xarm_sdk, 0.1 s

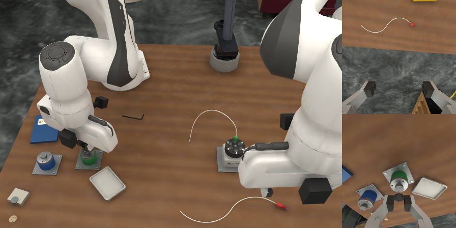R 404 -430 76, 0 0 -100, 50 87 0, 17. L 663 -9 259, 0 0 -100, 0 100 0, 80. Camera 945 -228 755, -68 3 -73, 4 100 0
right.set_servo_cartesian([404.4, -430.0, 76.4, -179.9, 0.1, 150.0])
right.set_gripper_position(182)
left.set_servo_cartesian([662.6, -8.7, 258.6, -180.0, 0.0, -180.0])
left.set_gripper_position(850)

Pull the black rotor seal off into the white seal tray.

right.set_servo_cartesian([404.7, -429.8, 78.6, -179.9, 0.0, 150.0])
right.set_gripper_position(137)
left.set_servo_cartesian([662.5, -8.9, 258.6, -180.0, 0.0, -180.0])
